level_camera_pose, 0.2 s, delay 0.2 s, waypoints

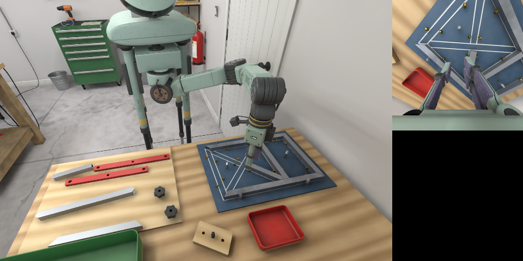R 177 466 430, 0 100 -1, 49 0 87, 27. Base. Camera 1428, -1 63 78, 100 2 0
R544616358500600499549500587027 B500500500

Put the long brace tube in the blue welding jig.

R515615352500600500534500594027
